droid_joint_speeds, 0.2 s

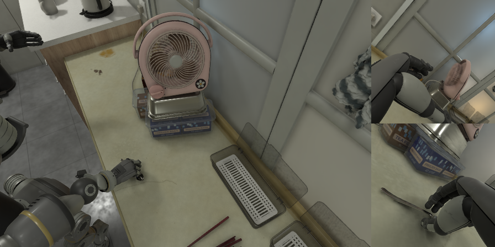R joints 125 146 -127 138 -158 15 -131, 377 -455 17, 36 -3 -93, 89 -28 36, 15, tips 13 26 104, 20 53 106, 5 55 106, -8 33 55, -18 33 50. L joints 59 33 -9 144 76 -55 89, 516 28 323, -22 -98 -1, -98 22 -2, 81, tips 13 10 103, 18 -89 104, 3 -89 105, -11 -90 102, -24 -88 86. Torso joints 129. Camera 134 -831 745, 54 33 -77, 46 -89 -5

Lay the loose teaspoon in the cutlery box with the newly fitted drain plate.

[0.00, 0.00, 0.00, 0.00, 0.00, 0.00, 0.00, 0.91, 0.002, 0.020, -0.002, 0.000, -0.023, 0.001, 0.000, -0.025, -0.001, 0.000, 0.000, 0.000, 0.000, 0.000, 0.000, 0.00, 0.00, 0.00, 0.00, 0.00, 0.00, 0.00, 0.00, 0.000, 0.000, 0.000, 0.000, 0.000, 0.000, 0.000, 0.000, 0.000, 0.000, 0.000, 0.000, 0.000, 0.000, 0.000, 0.000]
